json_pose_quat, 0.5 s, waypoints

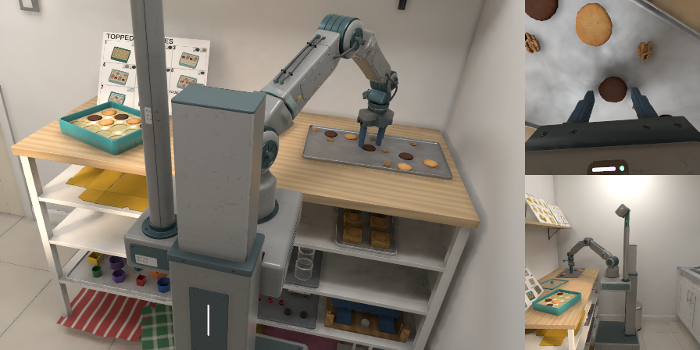R 613 -307 27, 0 0 -100, 52 -85 0, 60. Base. Camera -745 -189 630, 85 16 -50, 22 -97 6
{"arm": {"position": [0.613, -0.307, 0.027], "rotation": [0.002, -0.963, -0.270, 0.000], "gripper": 0.060}, "base": [0.000, 0.000, 0.000]}

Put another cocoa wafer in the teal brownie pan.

{"arm": {"position": [0.615, -0.306, 0.016], "rotation": [-0.003, -0.963, -0.270, -0.001]}}
